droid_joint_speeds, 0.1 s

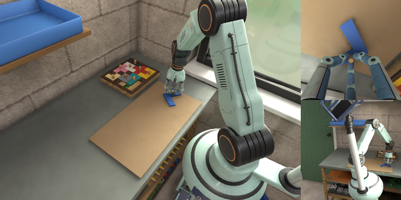R joints 131 39 109 13 39 -42, -347 -361 37, 0 0 -100, -17 -98 0, 12, tips 0 -13 147, 12 7 147, -13 7 147. Torso joints 196. Base. Camera 430 -88 737, -64 -33 -69, -51 86 7

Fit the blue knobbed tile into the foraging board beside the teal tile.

[0.00, 0.00, 0.00, 0.00, 0.00, 0.00, 1.00, 0.000, 0.022, -0.022, -0.039, -0.023, -0.032, 0.041, -0.018, -0.032, 0.000, 0.000, 0.000, 0.00]
